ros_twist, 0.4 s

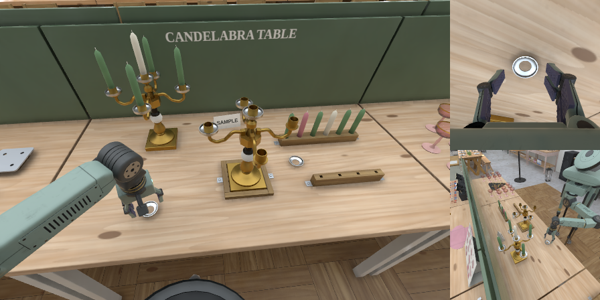R 638 78 784, 19 2 -98, -11 99 0, 76. Base. Camera 232 -30 1354, 67 -26 -70, -36 -93 0

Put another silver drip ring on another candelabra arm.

twist: {linear: {x: 0.012, y: 0.002, z: -0.063}, angular: {x: 0.00, y: 0.00, z: 0.00}}
gripper: {position: 0.076}
cmd_vel: {linear: {x: 0.000, y: 0.000}, angular: {z: 0.000}}
